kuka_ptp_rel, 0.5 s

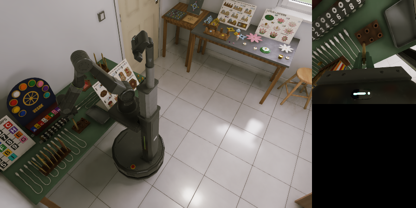R joints -62 38 102 0 40 89, 311 341 164, 0 0 -100, -44 -90 0, 11. Torso joints 506. Base. Camera -686 750 1469, 33 -53 -78, -84 -54 1

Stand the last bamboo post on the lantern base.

PTP_REL {A1 12.72, A2 -5.97, A3 3.84, A4 -0.04, A5 2.13, A6 -12.69}
GRIP(0.0)
